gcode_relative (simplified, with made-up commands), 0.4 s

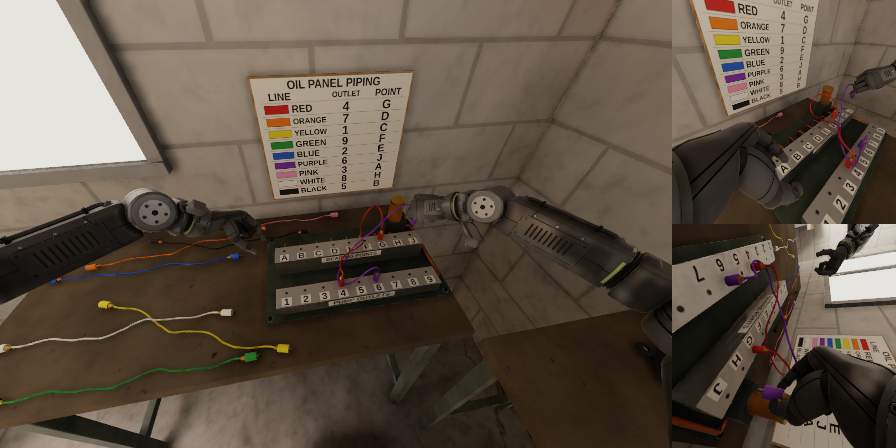R 634 -210 147, 67 -4 -74, 9 99 3, 4, tips 13 27 104, 13 52 106, 5 37 56, -8 35 50, -18 34 45. L 508 174 178, -23 -61 -76, -97 23 11, 17, tips 13 -19 104, 13 -60 106, 5 -37 63, -8 -33 56, -18 -33 50. Base. Head 0 42. Camera 138 0 571, 74 0 -67, 0 -100 0

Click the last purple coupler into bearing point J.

T1 G91 G1 X4.8 Y-3.9 Z-28.0 A-0.2 B-5.3 C2.0 S0.0
T1 M100 (thumb) -0.3 -0.7 0.5
T1 M100 (index) -0.6 0.1 0.8
T1 M100 (ring) 0.0 0.9 -0.7
T2 G91 G1 X0.0 Y0.0 Z0.0 A0.0 B0.0 C0.0 S17.2
